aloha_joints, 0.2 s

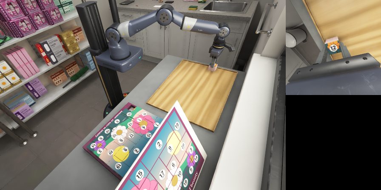R joints -18 77 23 0 80 22, 702 211 51, 0 0 -100, -6 -100 0, 42. Torso joints 556. Base. Camera 845 -746 653, -46 56 -69, 83 56 -10
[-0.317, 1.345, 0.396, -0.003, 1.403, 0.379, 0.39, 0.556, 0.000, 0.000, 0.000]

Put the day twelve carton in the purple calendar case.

[-0.316, 1.310, 0.378, -0.004, 1.455, 0.378, 0.29, 0.557, 0.000, 0.000, 0.000]
